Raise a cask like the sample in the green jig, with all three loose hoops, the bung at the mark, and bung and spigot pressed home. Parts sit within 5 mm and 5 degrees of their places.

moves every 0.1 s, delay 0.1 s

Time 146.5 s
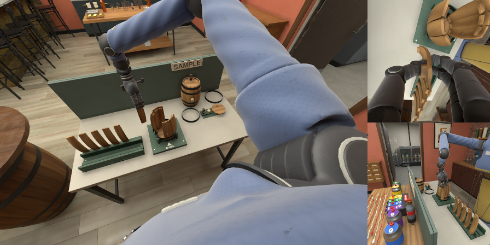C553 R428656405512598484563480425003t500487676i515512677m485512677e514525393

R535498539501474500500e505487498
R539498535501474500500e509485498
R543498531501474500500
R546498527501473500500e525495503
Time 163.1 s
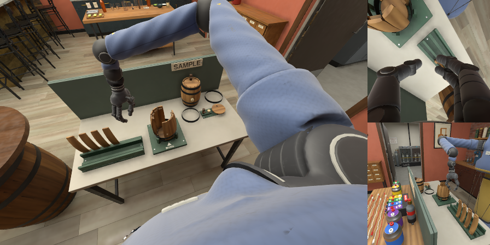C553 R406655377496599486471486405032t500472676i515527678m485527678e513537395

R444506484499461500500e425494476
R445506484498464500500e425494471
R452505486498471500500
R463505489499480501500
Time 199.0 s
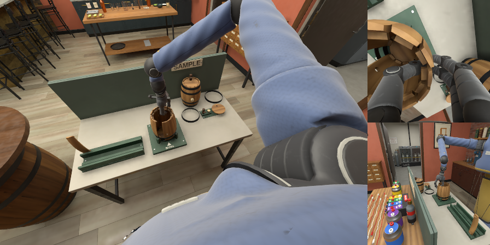C553 R464678412503598520519479596011t500483676i515515678m485516678e551532397

R500497498t500496500i500505500m500505500
R499495496t500490501i500511500m500510500
R499492494
R499489493e499494499
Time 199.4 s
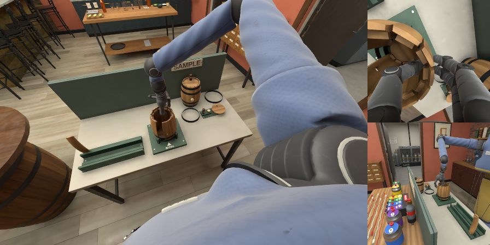C553 R464677411503598521519479596023t500477676i515522678m485522678e551531397

R499485492t500497500
R498476492
R497467491
R489462488500504500500
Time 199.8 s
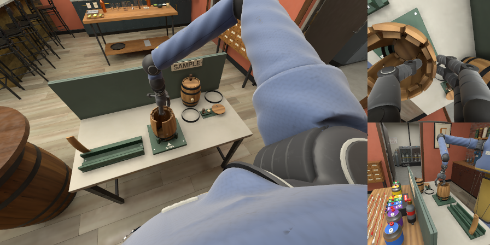C553 R464669408503598521519479596032t500472677i515527678m485526678e552525396

R478462484499509501500
R463470481499514502500e469486497
R453479479498519503500
R448485479497525503500
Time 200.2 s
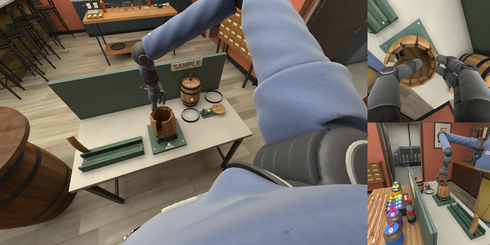C553 R452655402503598519534481592032t500472676i515527678m485526678e540519395

R448488479497529504500
R448491478497531504500
R449493478497532504500e456511497
R448495478497533504500e452502492
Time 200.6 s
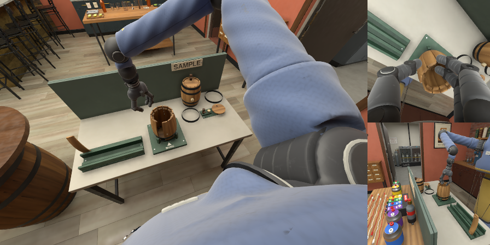C553 R431651393505599513570488570032t500472676i515527678m485526678e522522394

R448497478497533503500e450498489
R447498478497533502500e453507490
R446500478497533502500e455517491
R448502478497533501500e453513487
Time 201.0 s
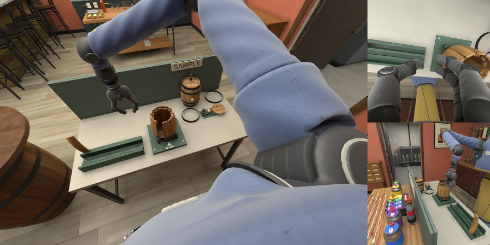C553 R409650384505600506595493529032t500472676i515527678m485526678e501524389

R448502479497533501500e452507483
R447503478497533501500e453514483
R448504477497533500500e453515481
R448505478498533499500e451513477
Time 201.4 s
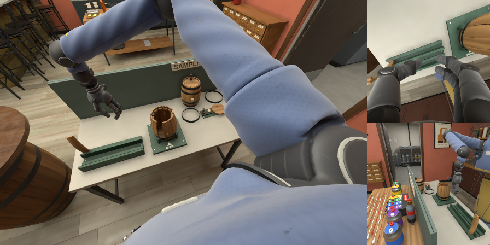C553 R387652375506600498598494481032t500472676i515527678m485526678e481527381

R448506478498533498500e452519476
R448507478498533498500e452520473
R449507479498532498500e453517470
R448507478498531497500e451522466
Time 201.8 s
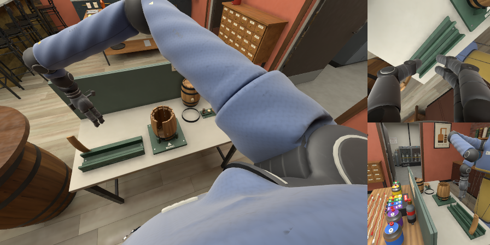C553 R365655367506599491577490438032t500472676i515527678m485526678e461533369

R448507478498530497500e449524461
R449506478498526497500e449519455
R451505480499522497500
R460504483500516498500
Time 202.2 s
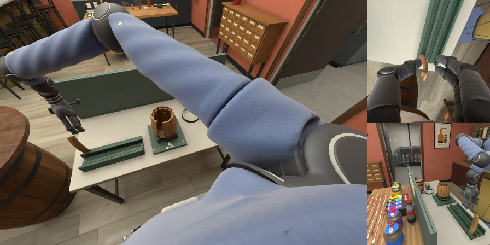C553 R344658358507599484545483412032t500472676i515527678m485527678e440542351

R472503487500511499500e469516464
R487501494500506500500
hold
R502498500
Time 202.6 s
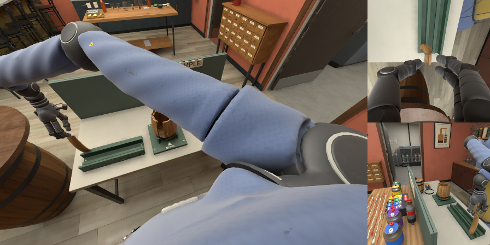C552 R333660354507598483532482407032t500472676i515527678m485526678e433545343

hold
hold
hold
hold
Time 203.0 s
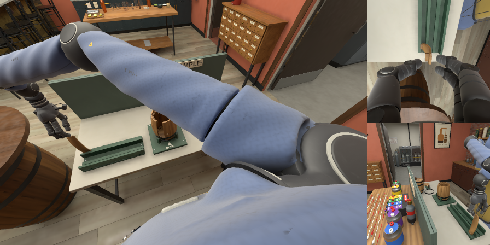C553 R333659354506598483532482407032t500472676i515527678m485526678e433545343

R502499499
R504499499
hold
hold
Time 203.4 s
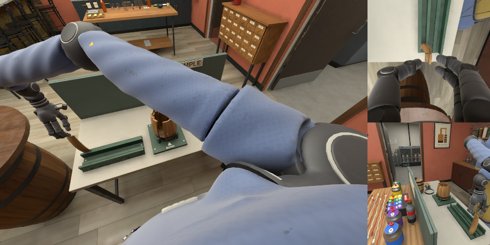C552 R334660354506598483532482407032t500472676i515527678m485527678e434545344

hold
R502509497501500500500
R503518495
R504525494501500500500
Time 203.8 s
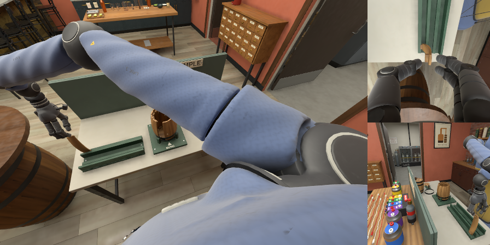C552 R334662354506598484532483407032t500472676i515527678m485526678e433547344

R504527495
R504527494
R504522493t500504500i500496500m500496500
R504518492t500511500i500489500m500489500
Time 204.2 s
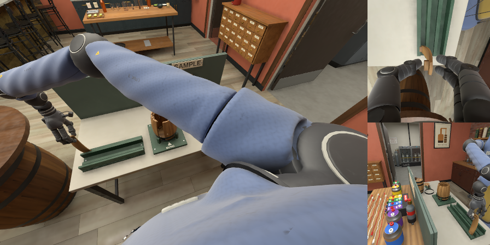C553 R335674351506599484532483407032t500472676i515527678m485526678e434554344

R503513493t500506499i500496499m500496499
R503506495t500502500i500498500m500498500
R502501497t500501500i500499500m500499500
Rt500510497i500491498m500491498
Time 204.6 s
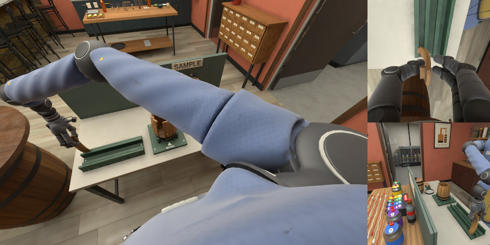C552 R336679349506599484532483407020t500479676i515521678m485521678e434556345

Rt500502500i500497500m500497500
Rt500503500i500496500m500496500
Rt500501502i500498501m500498501
Ri500497501m500497501
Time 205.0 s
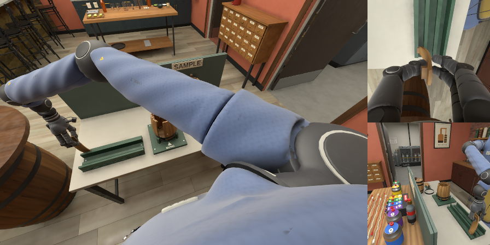C552 R336679349506599484532483407011t500483676i515516678m485516678e434556345

Rt500504500i500496500m500496500
Rt500499500i500495500m500499500
Rt500502499i500499499m500498499
Rt500511496i500493497m500492497
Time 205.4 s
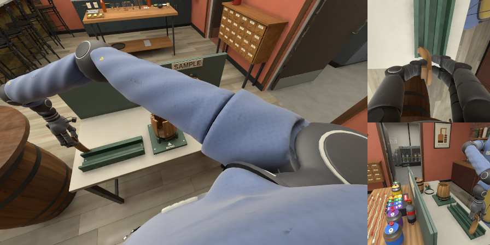C552 R336679349506599484532483407007t500484677i515513678m485514678e434556345

Rt500520491i500488494m500486494
Rt500524488i500483492m500482492
Rm500482492
Ri500483493m500481492
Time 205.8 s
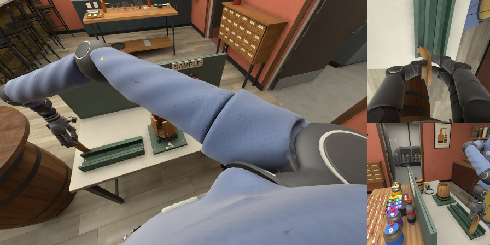C553 R336679349506599484532483407003t500487676i515512677m485513678e434556345

hold
hold
R501487499m500482492
R501474500
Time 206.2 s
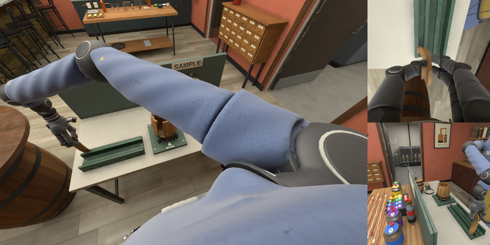C553 R336677349506599484532483407003t500487676i515512677m485513678e434555345

R502460500499500500500
R507454500
R521456501
R537468503499501499500
